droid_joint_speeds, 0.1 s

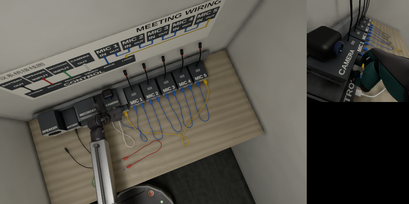R joints 11 80 270 -31 -66 104, 834 -231 85, 31 10 -95, -14 -98 -15, 0, tips 16 34 104, 20 60 104, 7 31 75, -8 29 71, -16 29 62. Torso joints 699. Base. Camera 560 -367 1404, 17 -7 -98, -42 -91 0

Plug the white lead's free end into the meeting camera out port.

[-0.02, 0.01, 0.029, -0.02, -0.08, 0.12, 1.00, 0.000, 0.000, 0.000, 0.000, 0.000, 0.000, 0.000, 0.000, 0.000, 0.000, 0.000, 0.000, 0.000, 0.000, 0.000, 0.000, 0.000, 0.000, 0.00]
